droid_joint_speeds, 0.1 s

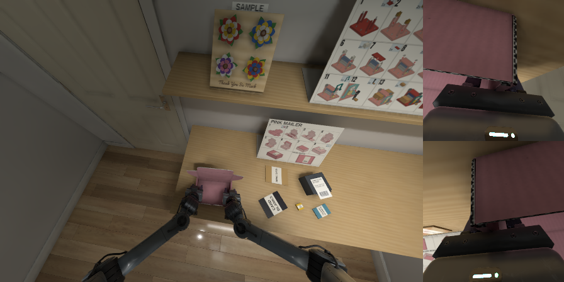R joints 1 25 -69 89 36 -51 46, 344 -116 21, 54 -5 -84, 10 99 1, 44. L joints -5 20 -54 88 24 -44 31, 367 90 21, 54 -7 -84, 11 99 -1, 44. Torso joints 732. Base. Head 0 63. Camera 223 0 946, 45 0 -89, 0 -100 0

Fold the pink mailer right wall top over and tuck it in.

[0.01, -0.01, -0.03, -0.01, 0.04, 0.01, -0.03, 0.53, 0.00, 0.00, -0.05, -0.01, 0.11, 0.05, -0.05, 0.53, 0.000, 0.000, 0.000, 0.00, 0.00, 0.00]
